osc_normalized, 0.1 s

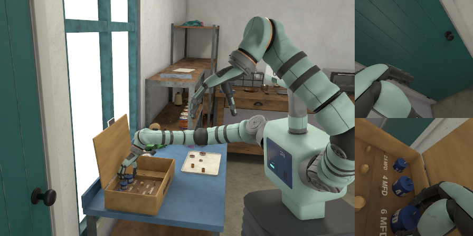R 645 -373 73, 0 0 -100, 87 50 0, 41, tips 13 12 104, 18 66 105, 4 66 105. L 465 290 568, 0 0 -100, -100 0 0, 81, tips 13 10 103, 18 -89 104, 3 -90 105. Base. Camera 683 955 758, -19 -94 -28, -98 19 3

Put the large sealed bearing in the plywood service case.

[-0.006, -0.003, 0.061, 0.004, -0.008, 0.000, -0.01, 0.000, 0.000, 0.000, 0.000, 0.000, 0.000, 0.000, 0.000, 0.000, 0.000, 0.000, 0.000, 0.000, 0.000, 0.000, -1.00, 0.000, 0.000, 0.000, 0.000, 0.000, 0.000, 0.000, 0.000, 0.000, 0.000, 0.000, 0.000]
